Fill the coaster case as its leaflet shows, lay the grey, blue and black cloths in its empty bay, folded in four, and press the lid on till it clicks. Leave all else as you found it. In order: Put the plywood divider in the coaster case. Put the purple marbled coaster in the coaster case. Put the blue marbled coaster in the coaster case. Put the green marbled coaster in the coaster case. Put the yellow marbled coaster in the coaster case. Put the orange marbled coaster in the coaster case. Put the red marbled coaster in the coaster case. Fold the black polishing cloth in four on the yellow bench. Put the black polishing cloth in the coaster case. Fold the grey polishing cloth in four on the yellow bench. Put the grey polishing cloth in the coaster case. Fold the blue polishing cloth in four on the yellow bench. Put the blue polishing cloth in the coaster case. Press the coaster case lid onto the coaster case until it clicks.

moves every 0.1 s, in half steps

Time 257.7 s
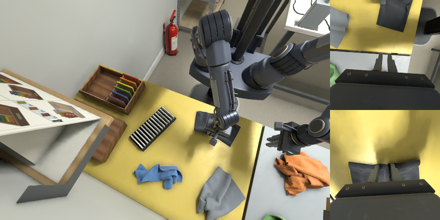C565 R555699309500600500409500541032e536583359 L605670291484598508544500590014e644564341

hold
R500502503
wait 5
R499496504500500500510
R499494507500500500514
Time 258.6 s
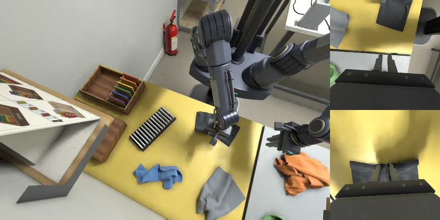C565 R555699309500600500409500541024e536583359 L605670291484598508544500590014e644564341

R501492514
R504492520500500500515
R506494524500498500500
R507498525
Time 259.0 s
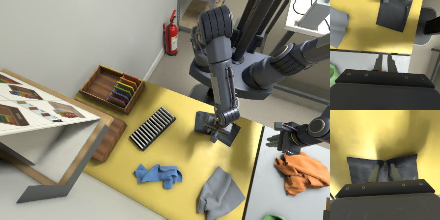C565 R555698312500600500408500540038e536581361 L605669291484598508544500590014e644564341

R507500525500498500500
R509498524
R509500524500498500500
R507502522
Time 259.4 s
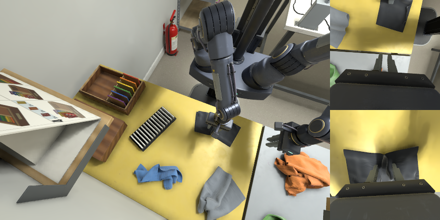C565 R557698317500600500408500539039e537579363 L605669291484598508544500590014e644564341

R505506518
R505506512
R502504507
hold
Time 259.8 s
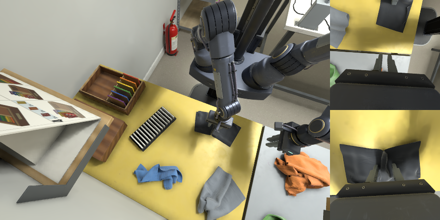C565 R558699319500600500408500539039e538578363 L605669291484598508544500590014e644564341

hold
R500500503
R500500503501500499490
R500500503500500500490
R499500501500500500490
hold
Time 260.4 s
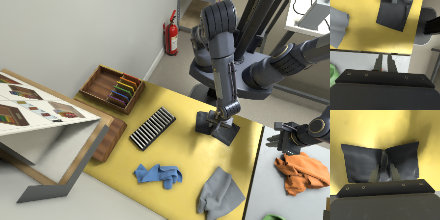C565 R558699319500600500408500539029e538578363 L605669291484598508544500590014e644564341

R499500501500500500494
hold
hold
hold
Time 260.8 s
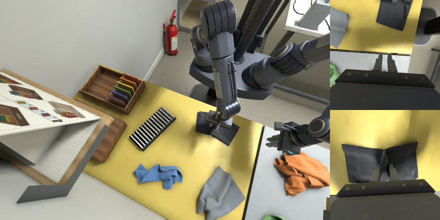C565 R558699319500600500408500539023e538579363 L605669291484598508544500590014e644564341

R500500503500500500490
R500500503500500500490
hold
hold
R499500501499500499493
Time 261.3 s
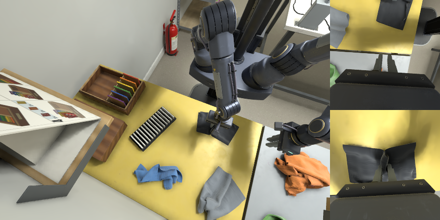C565 R558699319500600501408500539014e538579363 L605669291484598508544500590014e644564341

R499500501499500499493
R500500503500500500493
hold
R500500500500500500495
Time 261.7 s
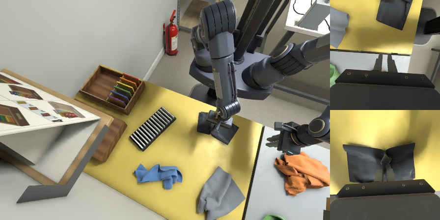C565 R558699319500600500408500539009e537578363 L605669291484598508544500590014e644564341

hold
hold
R500500503
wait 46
R499496501
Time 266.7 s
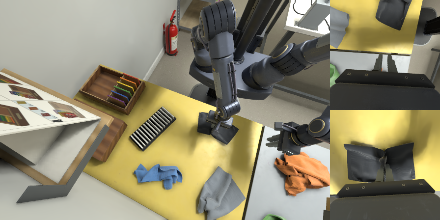C565 R558699319500600500408500539004e537578363 L605669291484598508544500590014e644564341

R499490501
R499482501
R501476501
R501474501
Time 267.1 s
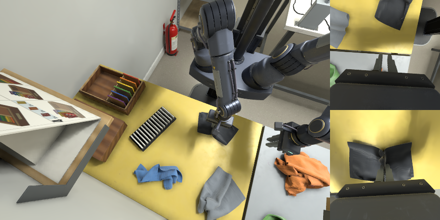C565 R558696319500600500408500539004e537577365 L605669291484598508544500590014e644564341

R500474503
R499476501
R499476501
R501474501
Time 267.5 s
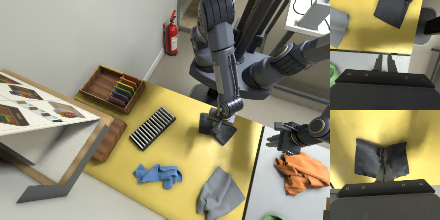C565 R558691319500600500408500539004e536575367 L605669291484598508544500590014e644564341

R500474503
R500480503
R499486501
hold
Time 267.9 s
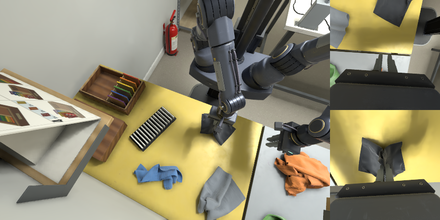C565 R558687319500600500408500539004e535573370 L605669291484598508544500590014e644564341

hold
hold
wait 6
R500492503501500499500
R500486503504500498500
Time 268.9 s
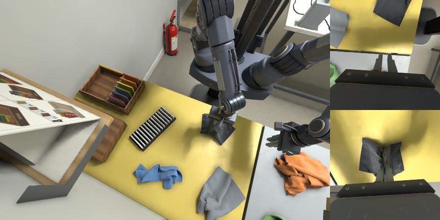C565 R558687319500600501408500539004e535573370 L605670291484598508544500590014e644564341

R499478501508500497500
R499474501511500496500
R500472500510500495500
R501472501510500495500
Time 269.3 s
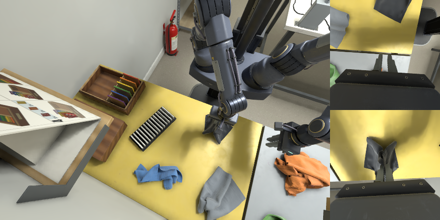C565 R558682319503600507408500539004e533573370 L605670291484598508544500590014e644564341

R500470503512500495500
R500470503512500495500
R502470504511500494500
R500470503510500495500
